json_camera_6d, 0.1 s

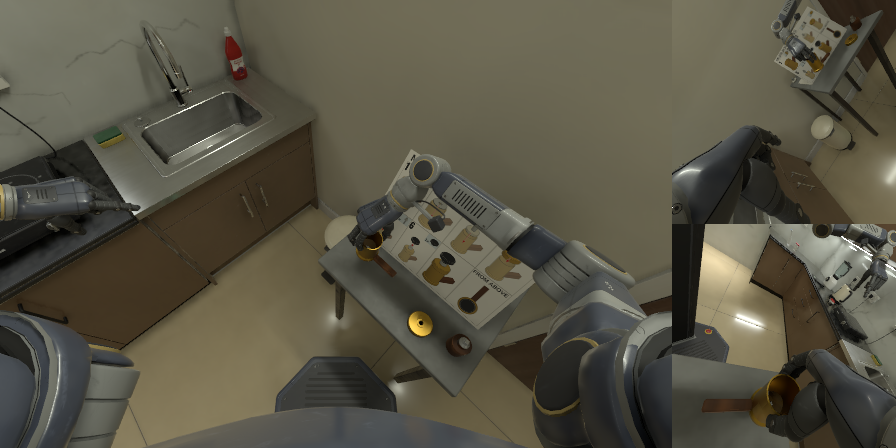R 93 45 705, 0 54 84, -95 26 -17, 50, tips 15 13 125, 24 78 125, 6 79 125, -10 43 56, -22 42 51. L -490 -11 574, 1 29 96, -89 44 -12, 72, tips 15 12 123, 15 -105 124, 6 -44 75, -9 -40 67, -22 -39 60. Base. Head 0 57. Camera 762, 0 -54 -84
{"right": {"position": [0.093, 0.045, 0.705], "rotation": [0.311, 0.802, -0.509, -0.950, 0.262, -0.168], "gripper": 0.050, "thumb": [0.015, 0.013, 0.125], "index": [0.024, 0.078, 0.125], "middle": [0.006, 0.079, 0.125], "ring": [-0.010, 0.043, 0.056], "little": [-0.022, 0.042, 0.051]}, "left": {"position": [-0.490, -0.011, 0.574], "rotation": [0.454, 0.852, -0.260, -0.891, 0.439, -0.119], "gripper": 0.072, "thumb": [0.015, 0.012, 0.123], "index": [0.015, -0.105, 0.124], "middle": [0.006, -0.044, 0.075], "ring": [-0.009, -0.040, 0.067], "little": [-0.022, -0.039, 0.060]}, "base": [0.000, 0.000, 0.000], "head": [0.001, 1.000]}

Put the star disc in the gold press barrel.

{"right": {"position": [0.108, 0.045, 0.675], "rotation": [0.352, 0.790, -0.502, -0.936, 0.297, -0.189], "gripper": 0.036, "thumb": [0.017, 0.043, 0.118], "index": [0.022, 0.062, 0.122], "middle": [0.006, 0.064, 0.121], "ring": [-0.010, 0.043, 0.056], "little": [-0.022, 0.042, 0.051]}, "left": {"position": [-0.490, -0.011, 0.574], "rotation": [0.454, 0.852, -0.261, -0.891, 0.439, -0.119], "gripper": 0.072, "thumb": [0.015, 0.012, 0.123], "index": [0.015, -0.106, 0.124], "middle": [0.006, -0.043, 0.074], "ring": [-0.010, -0.040, 0.067], "little": [-0.021, -0.039, 0.060]}, "base": [0.000, 0.000, 0.000], "head": [0.002, 0.999]}
